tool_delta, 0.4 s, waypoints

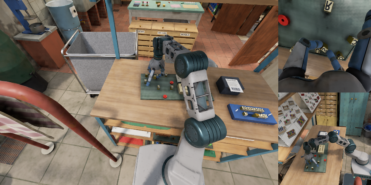R 122 608 633, 0 100 0, -86 0 51, 24, tips 0 -22 158, 124 0 138, 0 21 157, -124 0 138. Base. Camera 651, 0 79 61, 100 0 0

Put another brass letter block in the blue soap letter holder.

R500500500500500500488t500506500i502500498m500494500r498500498 B500500500
